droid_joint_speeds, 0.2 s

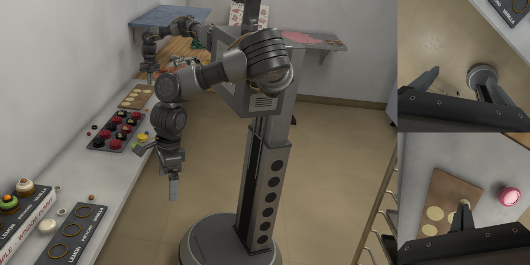R joints 89 90 -110 67 -70 8 -31, 286 -767 901, 0 0 -100, -98 -17 0, 2. L joints -46 132 29 109 -58 18 140, 474 440 1046, 0 0 -100, 0 -100 0, 110. Torso joints 787. Base. Camera 673 1217 1644, -30 -83 -47, -95 31 6

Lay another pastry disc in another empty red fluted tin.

[0.09, 0.07, 0.24, 0.82, -0.27, -0.32, 0.69, 0.96, -0.01, 0.02, 0.01, -0.01, 0.00, 0.01, 0.02, 0.00, 0.000, 0.000, 0.000, 0.00]
